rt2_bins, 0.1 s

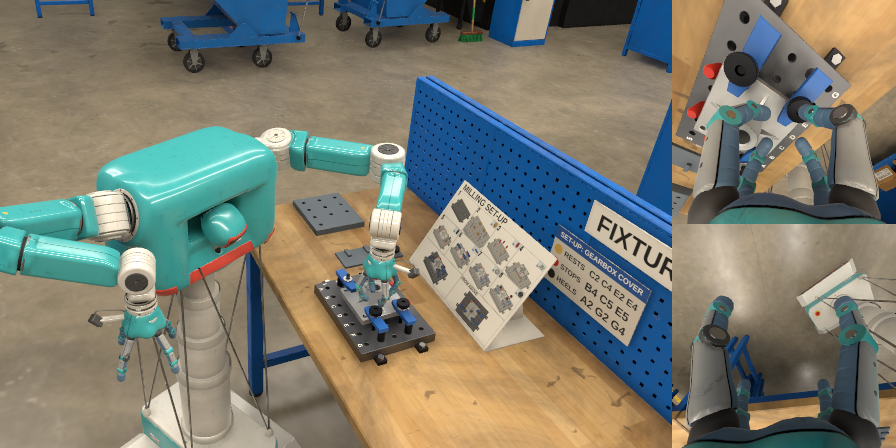R 289 -360 166, -1 0 -100, -17 98 0, 126, tips 0 -73 123, 72 0 123, 0 72 123, -72 0 123. L 495 172 124, 0 0 -100, 83 -56 0, 44, tips 0 30 122, 28 0 121, 0 -28 121, -28 0 122. Base. Camera 1128 -865 1079, -51 68 -53, 77 63 6

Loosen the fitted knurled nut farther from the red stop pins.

0 128 128 128 128 128 128 0 128 128 128 128 128 128 128 128 128 128 128 128 131 124 127 128 128 113 185 128 127 129 127 128 129 128 128 128 128 128 128 128 128 128
